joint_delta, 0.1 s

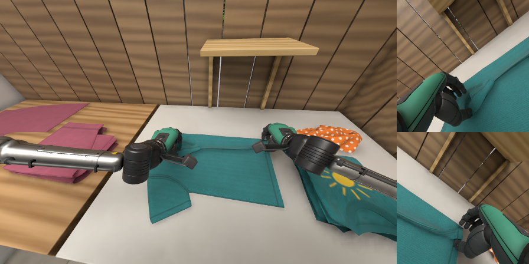R joints 64 60 -62 126 16 -67 70, 575 -172 829, 37 1 -93, 93 1 37, 34, tips 15 23 124, 21 72 125, 4 71 125, -13 70 122, -28 69 109. L joints 117 61 -120 139 18 -72 99, 508 151 837, 37 0 -93, -93 -1 -37, 34, tips 15 -22 125, 21 -71 125, 4 -72 125, -12 -68 122, -29 -72 110. Torso joints 149. Base. Camera 201 14 1194, 74 13 -66, 15 -99 -4

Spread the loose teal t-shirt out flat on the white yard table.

R508501505501540487485501t500499500i500501500m500500500r500501500l501505500 L506501506503542500483501t500500500i500499500m500499500r500496500l500499500 B500500500
